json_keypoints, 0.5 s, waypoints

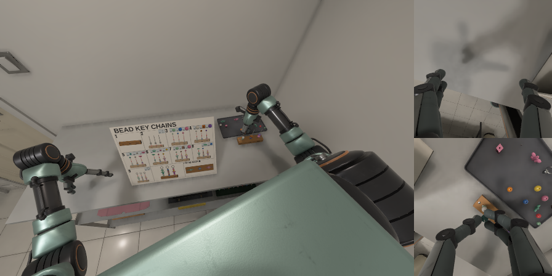R 443 -421 904, 0 0 -100, 47 -88 0, 3, tips 0 -11 146, 12 10 147, -12 9 147. L 522 340 876, 0 0 -100, 0 -100 0, 126, tips 0 75 145, 12 -74 147, -12 -74 147. Base. Camera 119 -33 1486, 52 -26 -81, -44 -90 0
{"right": {"points": [443.7, -421.7, 1023.6, 438.0, -411.1, 903.6, 448.8, -431.6, 903.5], "thumb": [0.0, -10.6, 145.7], "index": [11.5, 9.9, 146.8], "middle": [-11.5, 9.3, 146.9]}, "left": {"points": [522.1, 339.7, 996.0, 521.9, 266.8, 875.9, 521.9, 412.9, 876.1], "thumb": [0.0, 75.1, 145.4], "index": [11.5, -74.1, 146.5], "middle": [-11.5, -74.1, 146.5]}, "base": [0.0, 0.0, 0.000]}

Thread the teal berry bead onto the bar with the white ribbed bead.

{"right": {"points": [442.6, -421.8, 986.4, 437.7, -412.7, 866.5, 447.0, -430.4, 866.4], "thumb": [0.0, -8.1, 145.2], "index": [11.5, 7.5, 145.8], "middle": [-11.5, 7.7, 146.2]}, "left": {"points": [522.4, 339.6, 995.9, 522.2, 266.6, 875.8, 522.2, 412.7, 876.0]}, "base": [0.0, 0.1, 0.000]}
